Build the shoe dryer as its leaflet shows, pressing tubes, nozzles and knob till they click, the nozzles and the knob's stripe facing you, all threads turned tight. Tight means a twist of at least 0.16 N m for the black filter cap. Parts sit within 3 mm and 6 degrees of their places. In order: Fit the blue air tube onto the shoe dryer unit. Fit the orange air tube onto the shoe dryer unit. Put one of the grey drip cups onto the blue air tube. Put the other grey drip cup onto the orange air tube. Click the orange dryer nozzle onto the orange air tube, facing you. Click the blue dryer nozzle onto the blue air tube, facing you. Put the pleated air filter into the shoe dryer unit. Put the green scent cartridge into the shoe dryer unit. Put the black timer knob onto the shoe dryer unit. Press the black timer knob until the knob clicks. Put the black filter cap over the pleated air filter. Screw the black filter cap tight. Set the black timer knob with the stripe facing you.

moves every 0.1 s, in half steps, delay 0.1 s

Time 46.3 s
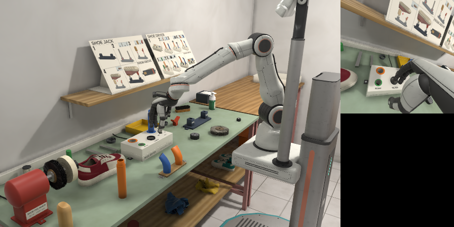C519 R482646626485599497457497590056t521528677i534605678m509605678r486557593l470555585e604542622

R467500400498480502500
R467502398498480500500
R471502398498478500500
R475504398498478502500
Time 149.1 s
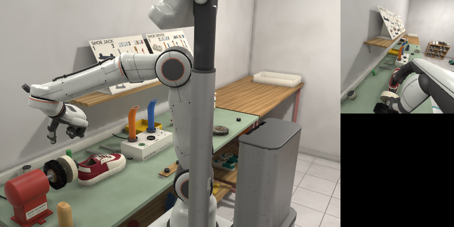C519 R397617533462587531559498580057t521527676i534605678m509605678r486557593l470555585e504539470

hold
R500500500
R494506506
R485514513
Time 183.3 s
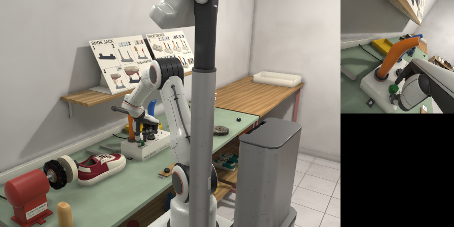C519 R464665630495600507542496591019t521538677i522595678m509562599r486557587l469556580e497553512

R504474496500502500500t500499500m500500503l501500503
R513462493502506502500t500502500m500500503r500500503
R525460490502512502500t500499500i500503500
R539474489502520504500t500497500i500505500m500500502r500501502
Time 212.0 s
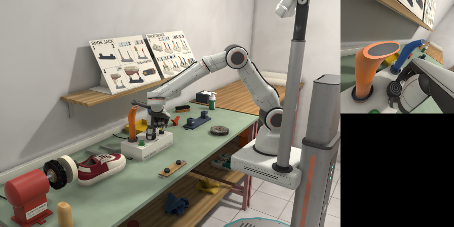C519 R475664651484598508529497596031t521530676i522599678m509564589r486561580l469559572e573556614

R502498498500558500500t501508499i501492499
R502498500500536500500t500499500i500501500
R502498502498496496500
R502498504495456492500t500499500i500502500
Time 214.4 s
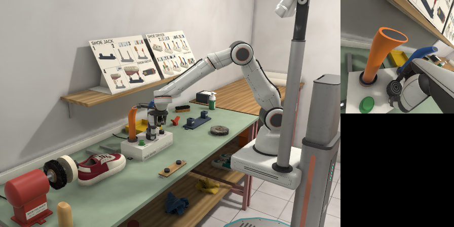C519 R475665650488599503493496600028t521532677i522601678m509562597r486557586l471556578e580551615

R504500494511600521500t503524494i502477494m500500496r499501496l500501497
R502500494515600519500m500500496r499501496l500501497
R500500494517594515500
R500500494515582511500t503521496i502481496m500501498l500501499
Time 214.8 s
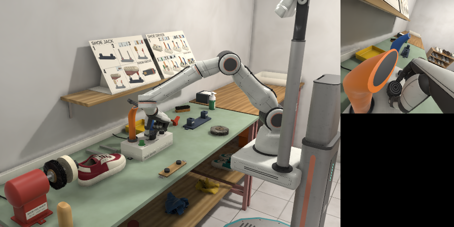C519 R475665650480596521564496577029t520531677i521600678m509562592r486558582l470558574e565563612

R500500498513558509500t501509499i501492499m500501500r500500501
R502498500510536505500t500499500i500501500m500500502l500499501
R506498504500496498500
R505498508490454493500t501499500i500502500
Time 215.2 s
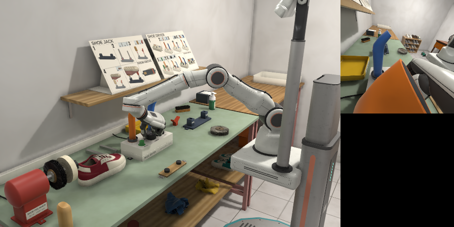C519 R475665649487592538591496540031t519529677i521600678m509563591r486558581l469559573e553577612

R507494509485424489500t501499500i501503500
R507494509483408485500t499497500i500505500r500500501l501500501
R504494506485402481500t499497499i500506500m500499506r500500505l500500504
R502494506489400477500t500498499i500504500m500500509r500499505l501499505
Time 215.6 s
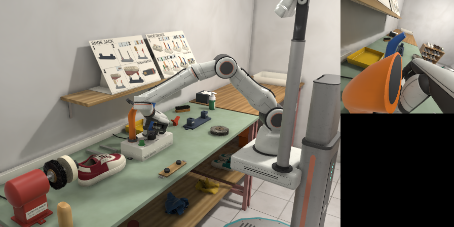C519 R475665651481596520560495580037t521525677i521604678m509562592r486558582l469558574e565562612

R500496504494400476500t501500500m500500509l500499503
R498496504498400476500t501501500m500500507r500500503l500500502
R498496502501400478500m500500504r500500503l500500502
R498494498505402480500t500501500l501500502
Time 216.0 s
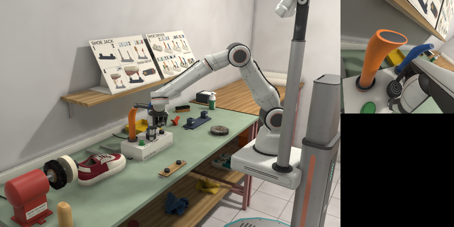C519 R475665651491600503488496599039t521524677i521608678m509562603r486557587l469557579e579551616

R498494496509410483500m500500501r500500503l501500502
R500496496511420487500t500502500i500498500m500500501r500500504l501499504
R500496498509440493500t500508500i500492500r500500504
R502496500506462498500t500513500i500488500
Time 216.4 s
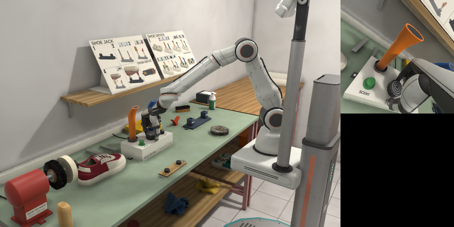C519 R475665650503600508428497569038t521525677i521608678m509561605r486557591l469556582e588547619

R502496500504480500500t500512500i500499500
Rt500501500i501495499
Rt501508498i502486497m500500497r500500497l501500498
R502498500t501516496i502477495m500499495r500500496l501500496
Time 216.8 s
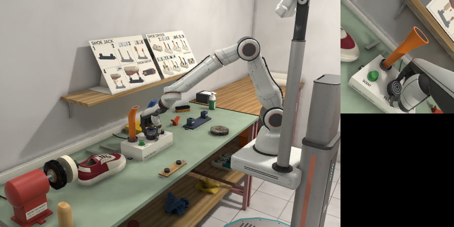C519 R475665650503599512416496555030t521532677i521605679m509562605r486557594l470556584e590546619

Rt502522494i503474494r500500496
Rm500500495r500500496l501501496
R504496498498502500500t502522495m500500495r500500496l501501496
R504496500494524506500r500501496
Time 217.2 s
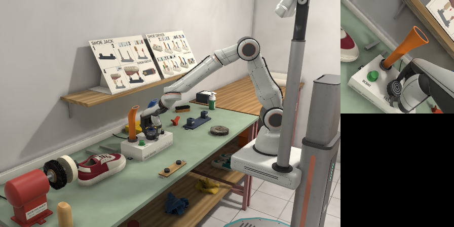C519 R475665651503599512417496555028t521533676i521603678m509561600r486557589l470556580e590546619

R504498500489552509500m500500496r500501496l500501497
R504498500489576515500m500500496r500501496l500501497
R506498500489592519500
R506498500493600522500m500501496r499501496l500501497
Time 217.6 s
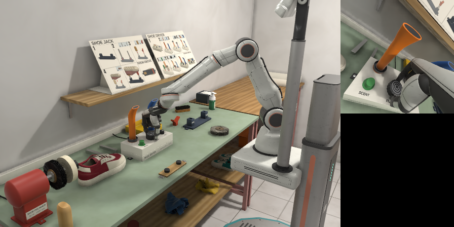C519 R475665650499600505440496580028t520533676i522603678m509561594r486558584l470558576e587547618

R506498498497602522500
R506498496500602524500
R506498496504600524500t504522495m500502498r500502499l500501499
R504498494511600521500
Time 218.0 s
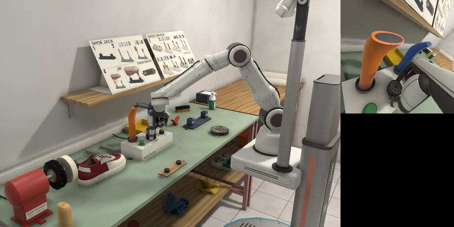C519 R475665650484599506513496599029t520532676i522602678m509562590r486558580l469559573e577553614

R503498492515600519500
R501498492515592517500i502478495r499502499
R498498494515580513500t504520496i502481496
R498498498514560507500t502509499i501492499r500500499
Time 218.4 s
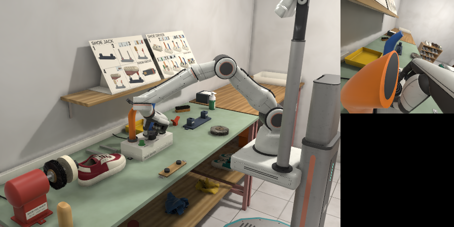C519 R475665649481594528576496565030t520531677i521601678m509564589r486560580l469560572e561567611

R500498500510536505500t500499500i501501500r501499500
R504496506500496500500
R507496509490456493500t501499500i501502500
R507496511485426489500t501498500i500502500
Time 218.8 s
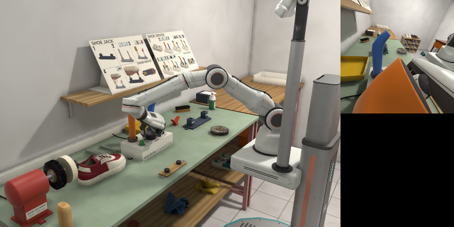C519 R475665649486592536590496544033t519529677i521603678m509564589r486560579l469560572e554575612

R505496508483408485500t500497500i500504500m500500501r500500501l500500501
R505494508485400481500t500496500i500504500m500499507r499498506l500499502
R504494506489400477500i500503500m500499508r499498505l501497508
R500496504496400476500t501499500m500500508r499498509l501498505
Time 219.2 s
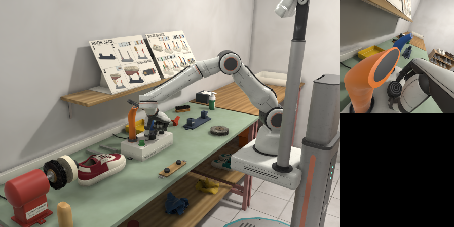C519 R475665650481597514544496590038t521525677i522606678m509563591r486559581l469559573e570559613

R498496502499402478500t501501500m500500508l501498507
R498496502503402478500m500499507r500499506l501499506
R498496500505402478500m500499506r500500503l501498504
R498496498509408483500r500500503l500500502
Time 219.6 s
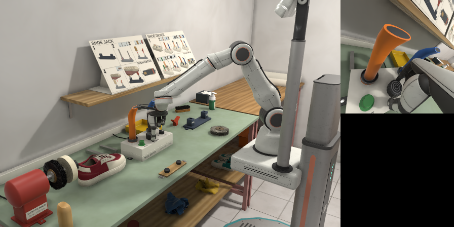C519 R475665650494600503470495595039t522525677i522607678m509562602r486557591l469556582e582550616

R498494498511420487500t500503500i500498500l500500501
R500494496509442493500t500508500i500492500
R502496498506462496500t500513500i500487500
R502498500502480500500t500512500i500499500
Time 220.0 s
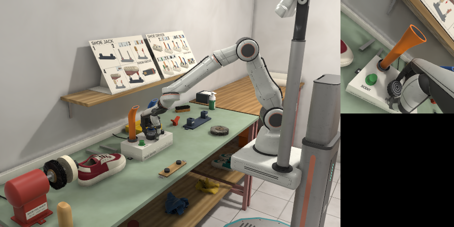C519 R475665650503599510422496562034t522528677i522606678m509562605r486557593l469556584e589546619

R502498500500496502500t499501500i500495499
R504500502496524506500t501510497i502486497m500500498r500500498l501500498
R504500504491552509500t501517495i502477495m500499495r500500496l501501496
R506500504489576513500t503522494i503474494r500500496
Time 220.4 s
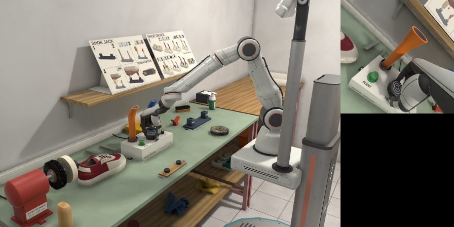C519 R475665650502600510421496561030t521532677i521605679m509562605r486557593l470556584e590546619

R506498502489592517500m500500495r500500496l501501496
R508498503493598522500t502522495m500500495r500500496l501501497
R508498501496600524500r500501496l501501497
R508498499500600524500m500500496r500501496l500501497
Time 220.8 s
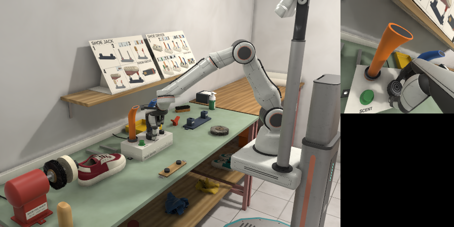C519 R475665650492600502475496597029t521532676i522602678m509562598r486557588l470557579e582550616

R508498497505598522500m500500496r500501496l500501497
R506498494511600521500
R505498492513598517500i502478495m500501496r500501496l500501497
R503500492515592515500
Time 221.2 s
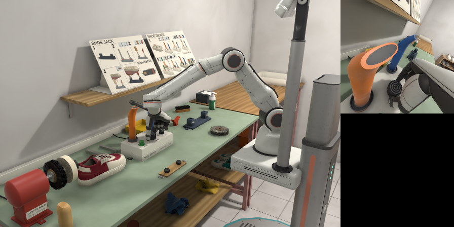C519 R475665650479596516549496587029t521531677i522601678m509561593r486558583l470558575e569559612

R500500494515580511500t503521496i502482496
R500500496512558507500t501509499i501493499m500500501r500500501l500500501
R502500498508534503500t501500500i500501500m500499502r500500502l500499502
R506498504500496498500t500499500i500501500
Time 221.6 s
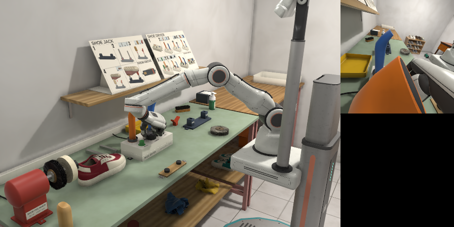C519 R475665649486592536589496545030t521530677i522601678m509563590r486559581l469559573e554575612

R505498508490454493500t500499500i500502500r500500501
R507498511485424489500t500499500i501503500
R507496509483406483500t499497500i501505500m500500501
R503496508485400479500i500505500m500500507r500499505l501500502
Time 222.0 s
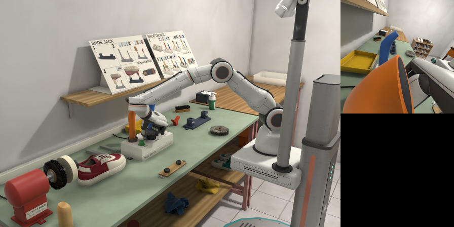C519 R475665650481594528575496566034t523527677i522603678m509562592r486558583l469558575e561567612

R501496508489398477500t497497500m500500509r500499506l500500504
R500498504494398476500t498498499m500500509l501498507
R498498502498398476500t498499499m500500506r500500503
R498496502504400476500m500500504r500500503l501498504
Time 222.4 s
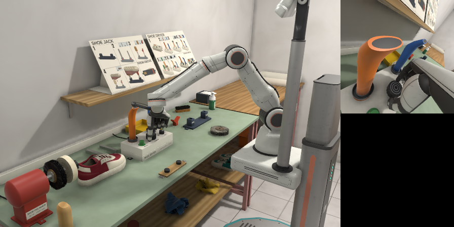C519 R475665650486599506508495600039t521524677i522608678m509561601r486557588l469557579e577553614

R498496500507400478500t500501500r500500503l500500502
R498496496509406483500r499500503l500500502
R500496496511418487500t501502501i500498500m500501501r499500503
R502496498509440493500t501507501i500492500
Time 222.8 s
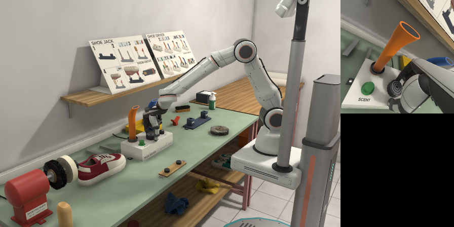C519 R475665650500600505439496579039t521524676i522608678m509561605r486557592l469556584e586547618

R502496500506462496500t500512500i499488500r500500501
R502498500504480498500t500513500i499500500
R502498498t500512499i500501499
Rt501506499i502489498m499500499r500500499
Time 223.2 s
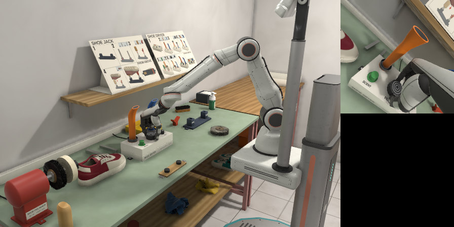C519 R475665650503599511417496556030t521532677i520604679m509562605r486557594l469556584e590546619

Rt502512497i503478496m500499495r500500496l501500497
Rt502520495i503470494l501501496
Rt502522494i503473494m500500495r500500496
Rt502524494i503473494m500500495r500500496l501501496
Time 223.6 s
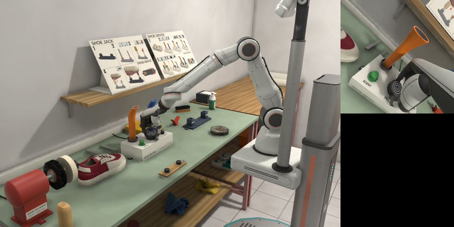C519 R475665650503599511417496556028t521533677i521603678m509561601r486557590l470556582e590546619

R504498500496518504500t502527493i504471493r500501496
R504500502491542507500i504470492m500500496r500501496l501501497
R504500504491554509500t503527493m500500496r500501496l500501497
R506500502493556512500
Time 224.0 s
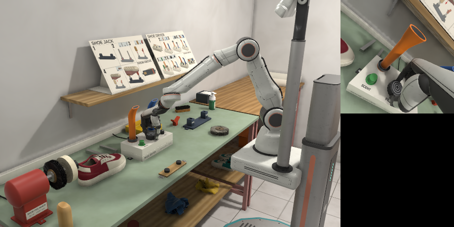C519 R475665650501600508426496568027t521533677i521602678m509562596r486558586l470557578e588546619

R506500502493558512500m500500496r500501496l500501497
R506500502495558512500
R506500502497556512500m500501497r499501497l500501497
R506500500497556512500m500502498r499502498
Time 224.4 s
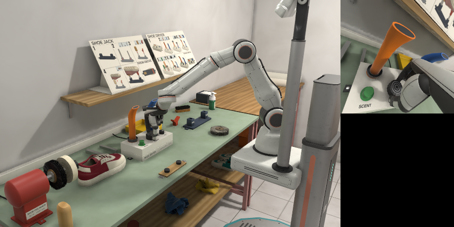C519 R475665650494600502462496592028t521533677i521602678m509562591r486558581l469559574e584549617

R506500500499558512500
R506500500501556512500
R506500498503556514500
R506500498503556514500
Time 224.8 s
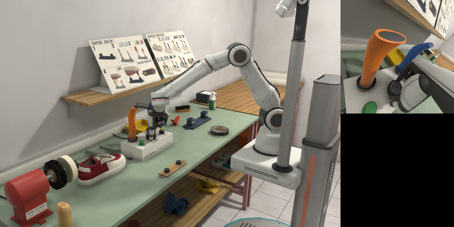C519 R475665650486599505504496600029t522532677i521601678m509564589r486560579l469560572e577553615

R506500498505556512500
R506500498507558511500
R504500496509558511500
R504500496511556511500
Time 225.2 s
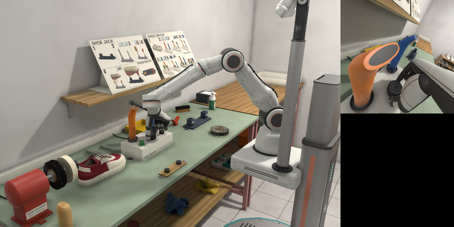C519 R475665650480597515546496589029t521532677i521600678m509564589r486560579l469560572e569559613

R504502496511556509500
R502502496512556507500
R502502498510538505500
R504502500506516500500
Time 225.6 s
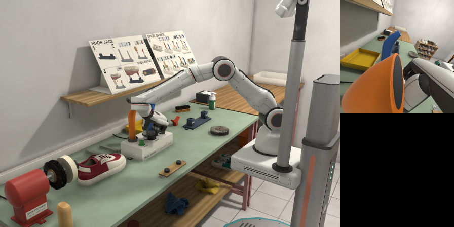C519 R475665649482594529579496561029t521532677i521600678m509564589r486560579l469560572e559569612

hold
hold
R506500504t503525494i503477494r500501500
R508500507502496496500t501510498i501490498
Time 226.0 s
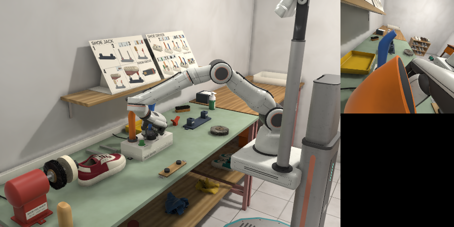C519 R475665649483593531583497556029t521532677i521601678m509564589r486560579l469560572e558571612

R507498509498474494500t499500500i500501500r500499500
R507498511493448489500t499500500i500502500r500499500
R505498512491426483500t499500500i501503500
R503498510491414479500t498500500i500503500
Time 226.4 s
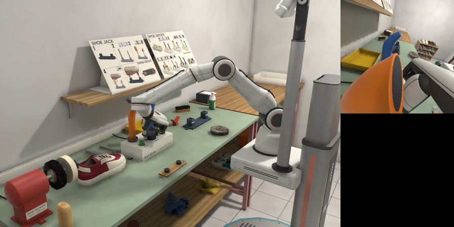C519 R475665650480595525571496571033t522528677i521601678m509564589r486559580l469560572e562565612

R504498506491410479500t498498499i500504500m500500501l500500501
R504500506493408478500t497497499i500505500m500499507r500497504l500499502
R502498504499406478500m500499508r500498509l501497507
R498498502503408478500m500500509r500499507l501498505
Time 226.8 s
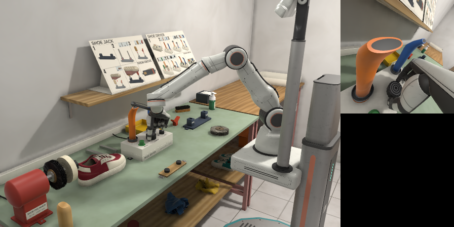C519 R475665651485599507512495599038t522525677i521606678m509563591r486559581l468559573e576554614

R498498498507408480500m500500508r500500504l501498507
R498498498509410483500t499500500m500499507r500500503l501499506
R502498496511418485500i500499500
R502498498511428489500t499503500i500497500m500500503r500500505l501500503
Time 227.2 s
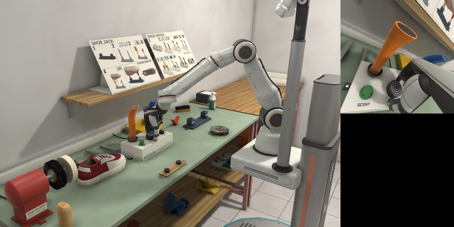C519 R475665651498600505446495584040t521524676i521608678m509562603r486557588l469556581e586548618

R502498498508448495500t500509500i500492500r500500504
R502498498504468498500t500512500i500488500l500500501
R502498500502486500500t501511500i500496500
Rt501499500
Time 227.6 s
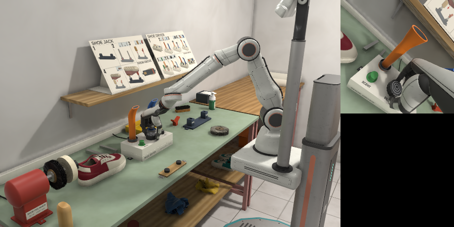C519 R475665651502599512417495556030t521531676i521604678m509562606r486557593l470556585e590546619

Rt501508498i502488497m500500498r500500498l501500498
Rt501518496i503477495m500499495r500500496l501500496
Rt502527493i504471492r500500496
Ri504472493m500500495r500500496l501501496
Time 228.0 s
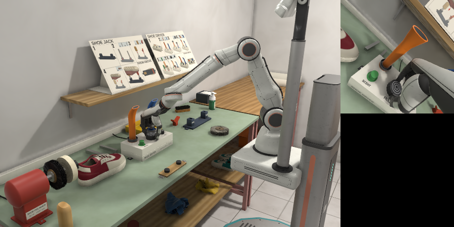C519 R475665651501599512417495555028t521532676i521602678m509562602r486557591l470556582e590546619

R504498498500502502500i504472493m500500495r500500496l501501496
R502498498496522504500r500501496
R502500498492544505500i503471493m500500496r500501496l500501497
R502500498491556507500m500500496r500501496l500501497
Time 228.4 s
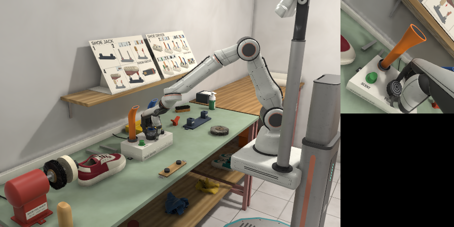C519 R475665651501600509424495564027t520533676i522602678m509561597r486557586l470557578e590546619

R504500500491558509500
R506500500493558512500m500500496r499501497l500501497
R506500500495558512500
R504500498495556512500t503526494m500501497r499502498l500501498
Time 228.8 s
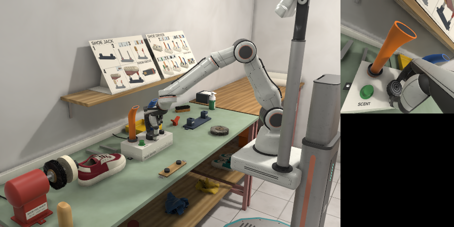C519 R475665650495600503458495591028t521533676i521602678m509562592r486558582l470558574e585548617

R504500498497556512500
R506500498499558514500m500502498r500502498
R506500498501558514500
R504500498501558512500
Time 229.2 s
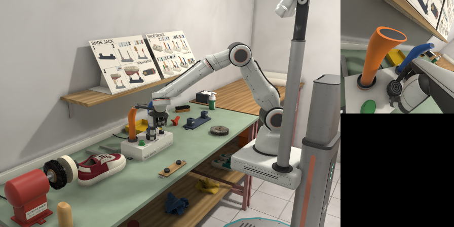C519 R475665650487599505500495600029t520533676i521602678m509563589r486560580l469559573e579552615

R504500498503558512500
R506500496505558512500
R504500496507556513500t509526494r499501499
R502502498505542508500t511526494i503474493
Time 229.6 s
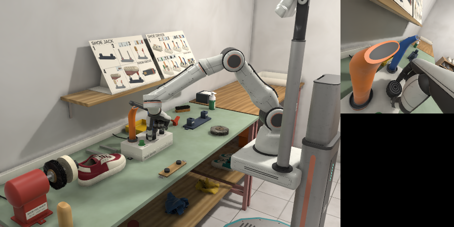C519 R476665650481597514542495591027t514533676i522600678m509564589r486560580l469559573e571557613

R502502500504530506500t514526494
R502498502500492498500
hold
hold
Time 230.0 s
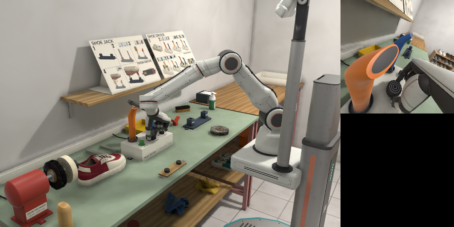C519 R476665649481597515549496587028t517533676i521600678m509564589r485561579l469559572e568560612

hold
hold
R498498504502506502500t512528493r500501500
R498498506502510502500t512529493i503473493
R497498508500512502500
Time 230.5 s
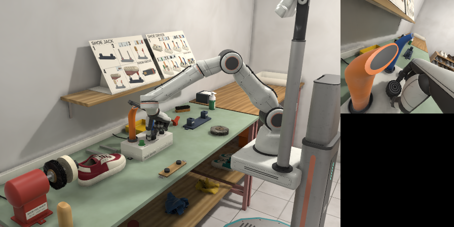C519 R476665649481597516549495587027t516533676i521600678m509564589r485561579l469559572e568560612

R498500506500512502500
Rt516529493
R498498506502504500500
hold
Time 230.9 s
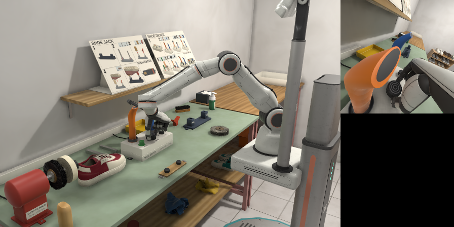C519 R476665650482597516554496584027t514533676i521600678m509564589r486561580l469559573e567561613

Rt518530493
R500500504
R502498504
R502496502t514522495i502480495
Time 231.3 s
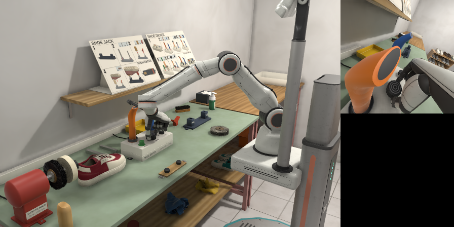C519 R476665650482597516554496584027t514533676i521600678m509564589r486561580l469559573e567561613

Rt505508499i501493499
Rt499500500i500501500
Rt499499500i500501500
Rt500498500i500502500
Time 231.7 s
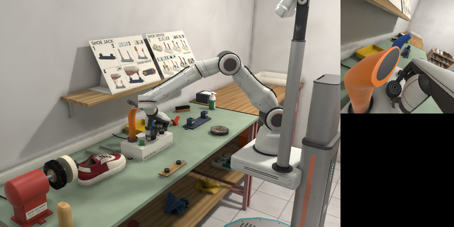C519 R476665650482597517554496584030t513531676i521601678m509564589r486561580l469559573e567561612

Rt501498500i500502500
Rt503495500i500505500m500499503r500499502l500499502
Rt506493501i500506500m500499508r500500505l500499504
Rt507495501m500497511r500499506l500498504
